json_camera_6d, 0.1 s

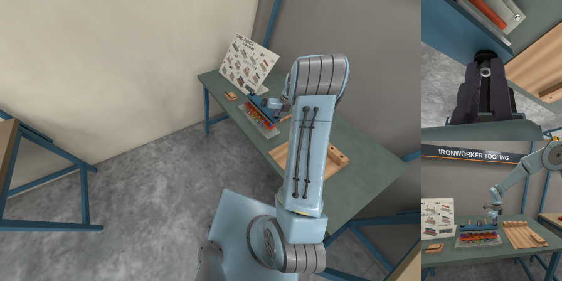R 362 -140 749, 0 55 83, 99 11 -7, 13. Camera 700, 0 -54 -84
{"arm": {"position": [0.362, -0.140, 0.749], "rotation": [0.129, -0.827, 0.547, 0.992, 0.106, -0.074], "gripper": 0.013}}

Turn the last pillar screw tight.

{"arm": {"position": [0.365, -0.141, 0.747], "rotation": [0.155, -0.825, 0.544, 0.988, 0.128, -0.088], "gripper": 0.027}}
